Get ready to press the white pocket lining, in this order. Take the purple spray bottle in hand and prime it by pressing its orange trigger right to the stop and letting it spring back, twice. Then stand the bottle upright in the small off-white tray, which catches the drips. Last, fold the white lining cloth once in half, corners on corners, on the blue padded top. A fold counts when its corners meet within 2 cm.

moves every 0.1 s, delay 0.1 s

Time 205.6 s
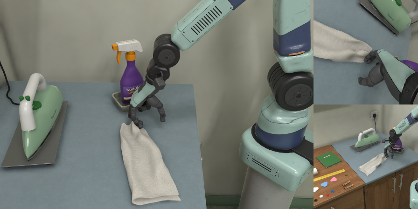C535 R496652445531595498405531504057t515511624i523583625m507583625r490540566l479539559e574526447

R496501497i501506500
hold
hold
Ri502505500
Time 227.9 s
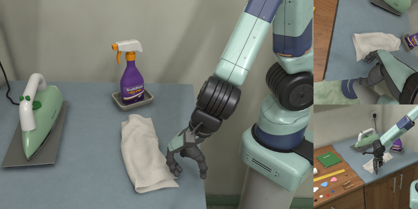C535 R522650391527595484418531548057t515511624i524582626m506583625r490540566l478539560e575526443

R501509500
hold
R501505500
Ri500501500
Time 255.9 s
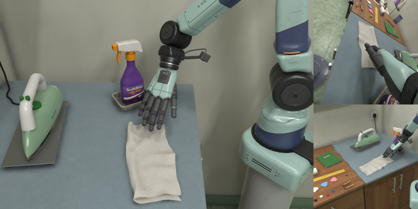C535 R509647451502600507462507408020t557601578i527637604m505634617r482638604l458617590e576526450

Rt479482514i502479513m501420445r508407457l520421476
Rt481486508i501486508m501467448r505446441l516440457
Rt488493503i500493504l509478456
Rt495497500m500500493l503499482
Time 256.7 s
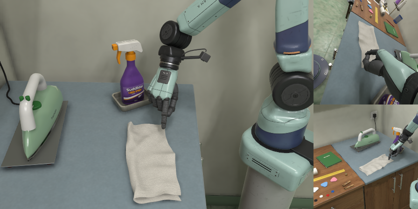C535 R509647451502600507462507408000t534578595i529610622m506540565r490538559l478536557e576526450

Rt497485514
Rt495483513
Rt493482511
Rt493482510
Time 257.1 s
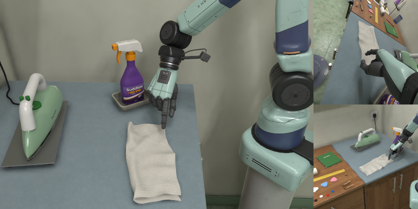C535 R509647451502600507462507408002t533558615i529610621m506540564r490538559l479537556e576526450

Rt493481508
Rt492480507
Rt493480505
Rt494479503
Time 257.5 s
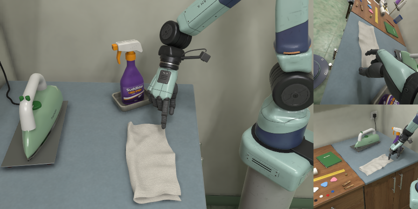C535 R509647451502600507462507408025t524535625i529610621m506540564r490538559l479537556e576526450

Rt496479501
Rt497480500
Rt497478498
R500501500t498478497
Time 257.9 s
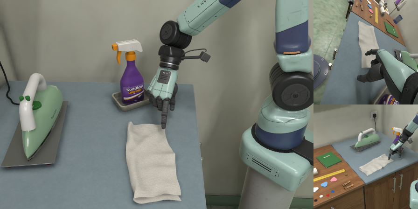C535 R509647451502600507462507408050t519510627i529610621m506540564r490538559l478537556e576526450

R501507500501500499500t498478495
R501513500503500498500t498481494
R502516500504500498500t498487495
R501515500504500498500
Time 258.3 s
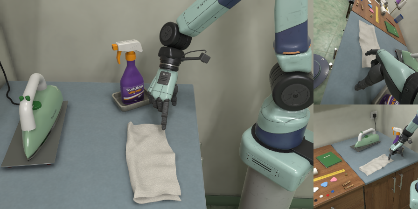C535 R509649451503600508462508408073t517487623i529610621m506540564r490538559l478537556e575526450

R501510500
hold
hold
hold
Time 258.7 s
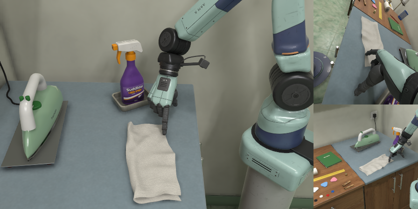C535 R510653451505599511462512408080t515480620i529610621m506540564r490538559l478537556e572527450

hold
R500501500
R499503501
R499504501
hold
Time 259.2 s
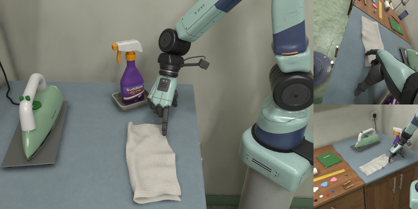C535 R510654452505599511462512408080t515480620i529610621m506540564r490538559l478537556e572527450

R500502500
hold
R499501498
R498501495
R496501492
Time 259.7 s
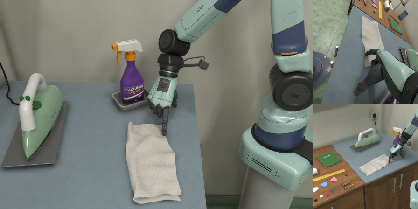C535 R509654451505599511462512408080t515480620i529609622m506540564r490538559l478537556e571527450

R496501489
R496501488
R496501488
R496501490
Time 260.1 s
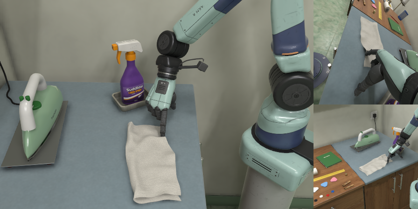C535 R508654448505599511462512408079t515480620i529609622m506540564r490538559l478537556e571527450

hold
hold
hold
hold
R500489500
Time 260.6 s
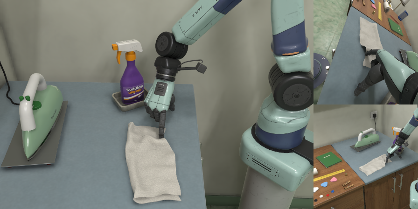C535 R507654446505599511462512408079t515480620i529609622m506540564r490538559l478537556e571527449

R498479499
R490471497500499500500
R480471495499497501500
R467478493499496501500
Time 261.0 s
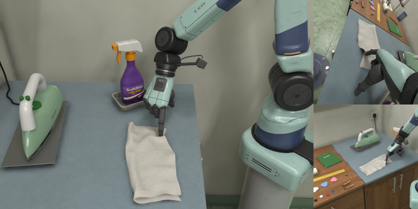C535 R506649446505599511462512408080t515480620i529610621m506540564r490538559l478537556e574526448

R459486491498494501500
R464493492
R477497495
hold
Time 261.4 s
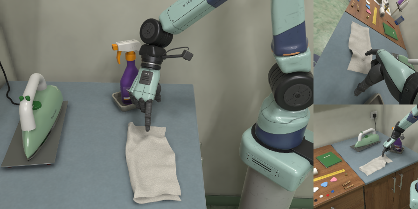C535 R494643443504599509467510406080t515480620i529610621m506540564r490538559l478537556e568528448

hold
hold
R507504507500501500500
R515508515501502500500
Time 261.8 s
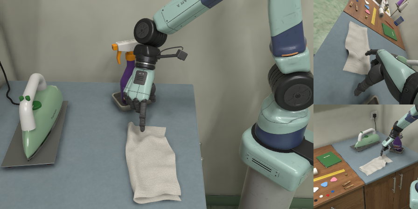C535 R493643443503600509468510406080t515480620i529610621m506540564r490538559l478537556e568528449

R524513524501503500500
R528515528501504499500
R529517530501504499500
R527517527501504499500
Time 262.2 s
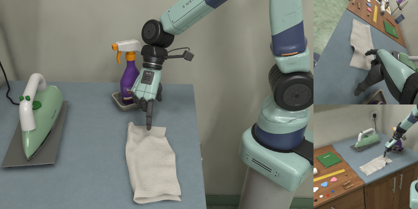C535 R500647450504599510464511407080t515480620i529610621m506540564r490538559l478537556e570528450

R520517520
R512516511501502500500
hold
R502506501
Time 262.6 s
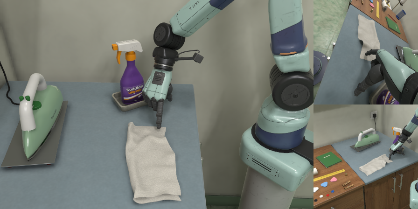C535 R506652457505599511461512408080t515480620i529610621m506540564r490538559l478537556e569528452

hold
hold
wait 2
R499501500
R499503500
